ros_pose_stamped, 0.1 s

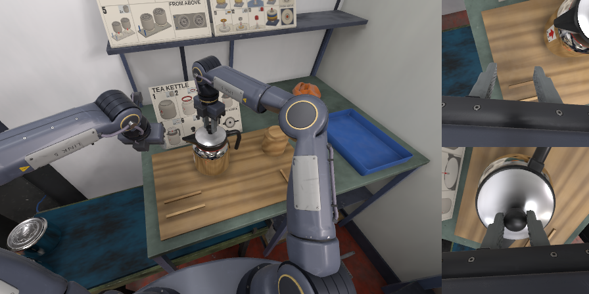R 592 -72 234, 0 0 -100, -80 -60 0, 31. L 497 122 271, 40 -7 -91, -17 -98 0, 51. Base. Head -10 48. Camera 50 -14 720, 66 -12 -74, -18 -98 0
right_pose: {position: {x: 0.5917, y: -0.0719, z: 0.2343}, orientation: {x: 0.894, y: -0.449, z: 0.000, w: 0.000}}
right_gripper: {position: 0.0306}
left_pose: {position: {x: 0.4970, y: 0.1220, z: 0.2708}, orientation: {x: 0.974, y: -0.086, z: 0.207, w: 0.018}}
left_gripper: {position: 0.0510}
base: {forward: 0.0000, left: 0.0000, turn_left: 0.000}
head: {pan: -0.181, tilt: 0.833}

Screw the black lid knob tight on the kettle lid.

right_pose: {position: {x: 0.5920, y: -0.0714, z: 0.2315}, orientation: {x: 0.761, y: -0.648, z: 0.000, w: 0.001}}
right_gripper: {position: 0.0224}
left_pose: {position: {x: 0.4973, y: 0.1220, z: 0.2707}, orientation: {x: 0.974, y: -0.086, z: 0.207, w: 0.019}}
head: {pan: -0.182, tilt: 0.832}
